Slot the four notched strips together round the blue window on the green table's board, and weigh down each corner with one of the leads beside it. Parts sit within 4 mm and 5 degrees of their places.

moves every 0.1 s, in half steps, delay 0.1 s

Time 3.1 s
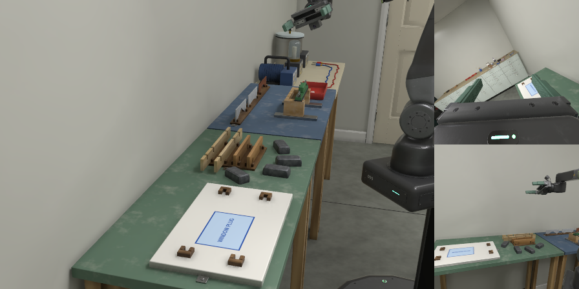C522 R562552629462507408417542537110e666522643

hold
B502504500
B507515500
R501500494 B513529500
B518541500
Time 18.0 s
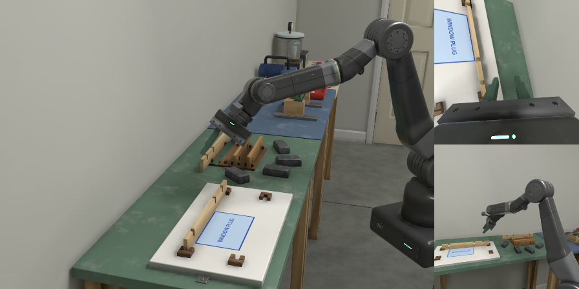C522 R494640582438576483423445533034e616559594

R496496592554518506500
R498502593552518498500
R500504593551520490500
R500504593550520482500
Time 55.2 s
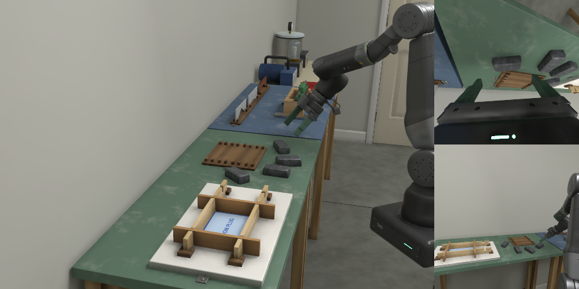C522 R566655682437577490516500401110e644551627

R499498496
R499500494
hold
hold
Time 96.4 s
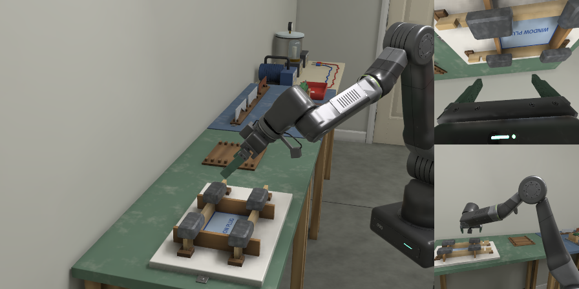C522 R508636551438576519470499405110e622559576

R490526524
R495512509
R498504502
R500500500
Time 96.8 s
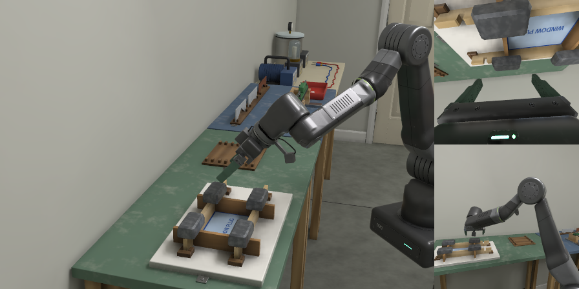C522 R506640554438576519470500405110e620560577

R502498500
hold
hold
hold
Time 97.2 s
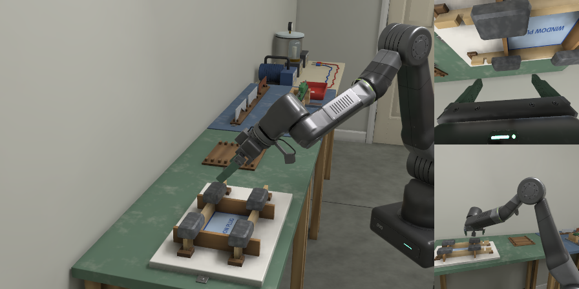C522 R507640554438576519470500405110e620560577

R488522504500502502500
R475546506
R469556509
R473552510
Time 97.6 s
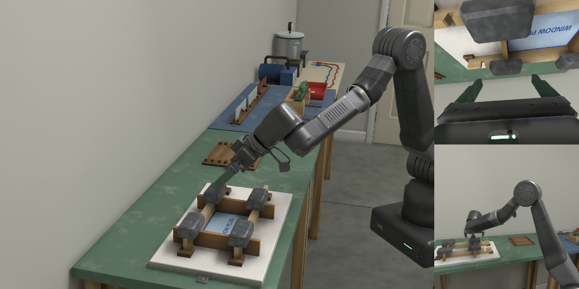C522 R502649555437575520469500405110e614564575

R479542509
R485528506500500500460
R492516503500500500460
R498508502500500500460
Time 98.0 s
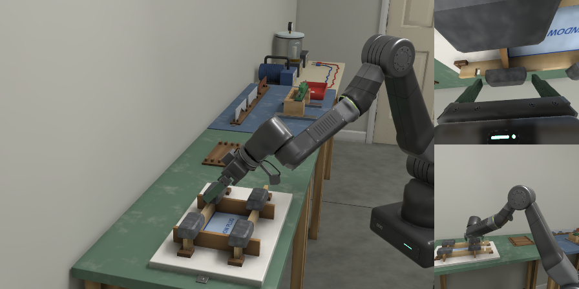C522 R498656557438575520469500405110e609568573

hold
R500498502500500500460
R500498502500500500490
R500498502498500500490
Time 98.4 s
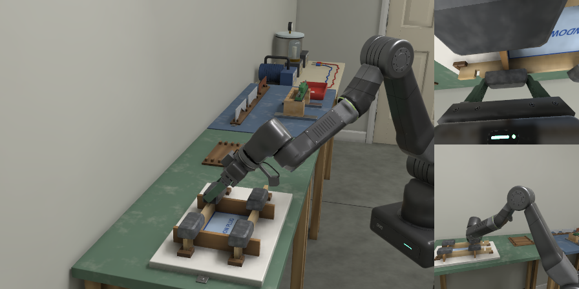C522 R498657557438576520469500405084e609568573

R502498502500500500490
hold
hold
hold
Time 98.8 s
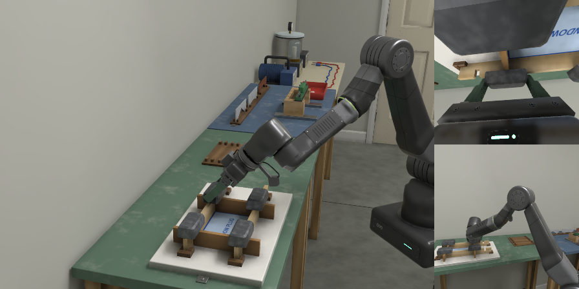C522 R498657557438576520469500405084e609568573

R500488500500496500500
R498480498500494500500
R497476496500496502500
R500480498
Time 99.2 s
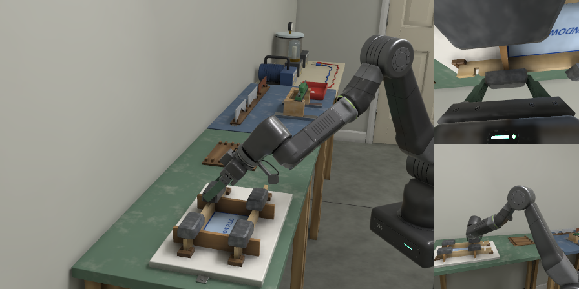C522 R497655556438576519472500404084e609567574

R504482497500498502500
R504486499
hold
hold
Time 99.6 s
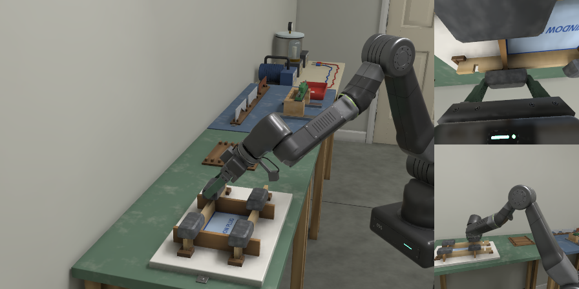C522 R497653556437576518472500404084e610567574

R502500500
R504506499500500502500
R504510499
R502512502498500502518
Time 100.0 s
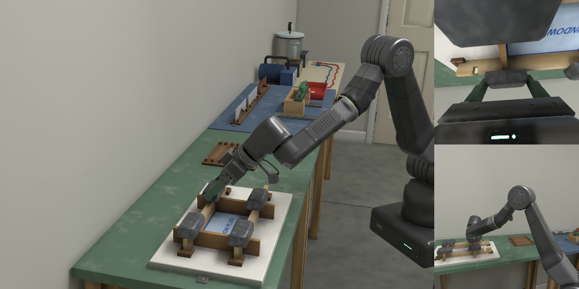C522 R497656556437575518472500404084e609567574

hold
R502500502500500500500
R502500502
hold
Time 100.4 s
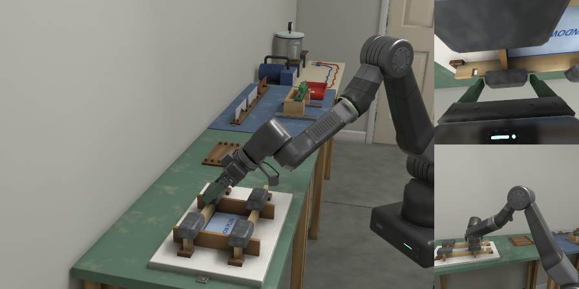C522 R497657556436575518473500404102e609568574

hold
hold
hold
R516474498
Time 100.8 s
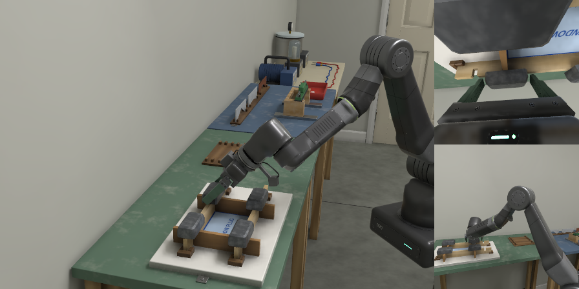C522 R497657556436575518473500404102e609568574

R531446493500500500508
R550424494
R561416499
R570416509
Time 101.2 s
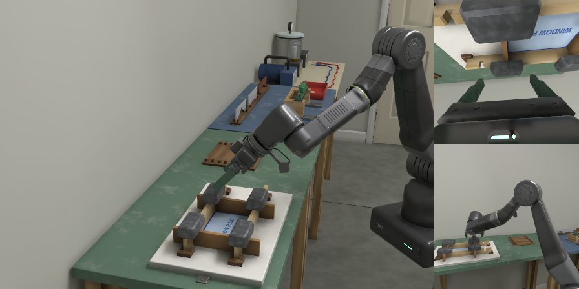C522 R507642555436575518473499404110e620560577

R573424517
R564440519
R547456517
R530474510
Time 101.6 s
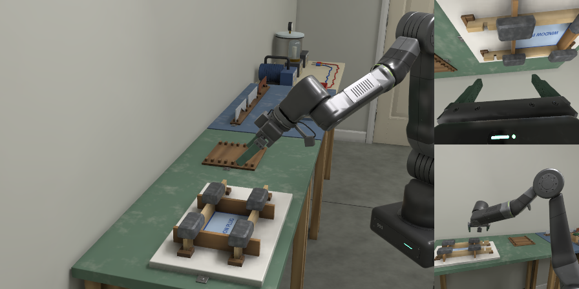C522 R520628558436575518473499404110e635553585

R515486506
hold
R502498502
hold
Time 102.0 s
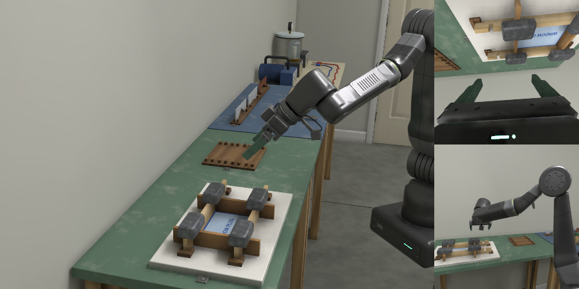C522 R522626559436575518473500404110e637552586

hold
hold
hold
hold
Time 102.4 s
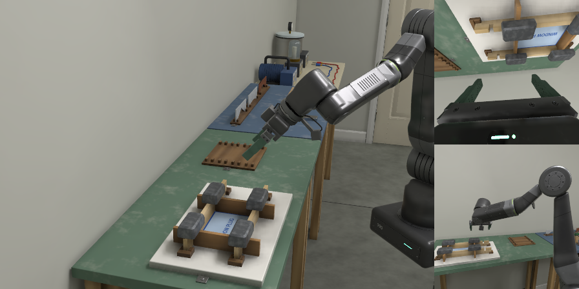C522 R522626559436575518473500404110e637552586

hold
hold
hold
hold
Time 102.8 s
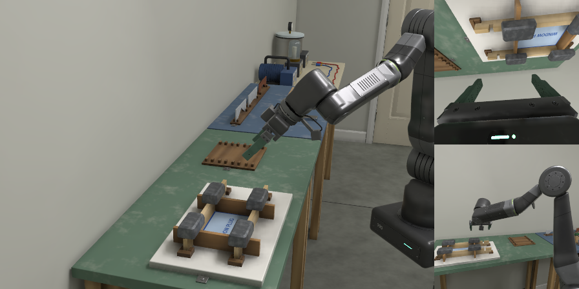C522 R522627559436575518473500404110e637552586

hold
hold
hold
hold
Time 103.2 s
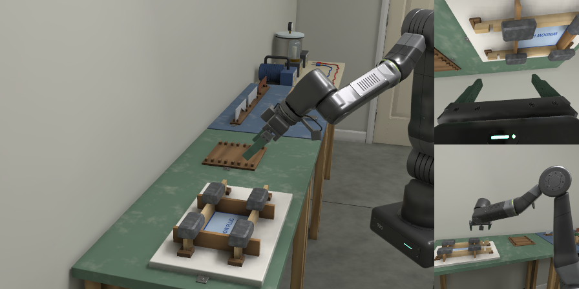C522 R522627559436575518473500404110e637552586

hold
hold
hold
hold
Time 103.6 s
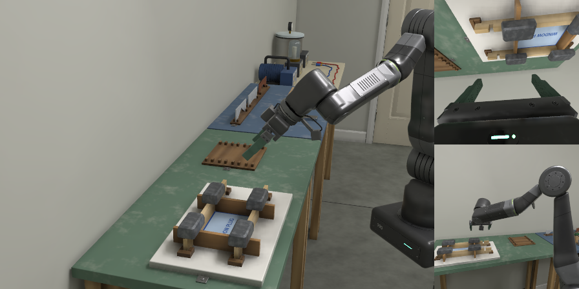C522 R522627559436575518473500404110e637552586

done
